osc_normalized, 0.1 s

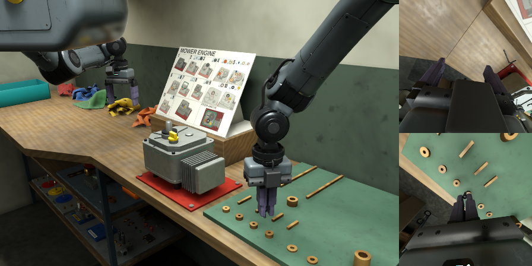R 179 -389 81, 0 1 -100, 45 -89 0, 9. L 590 229 192, 0 0 -100, 0 -100 0, 94. Base. Camera -512 -499 521, 88 34 -34, 34 -94 -4

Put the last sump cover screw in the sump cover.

[0.119, 0.093, 0.068, 0.010, 0.002, 0.202, 0.86, 0.000, 0.000, 0.000, 0.000, 0.000, 0.000, -1.00, 0.000, 0.000, 0.000]
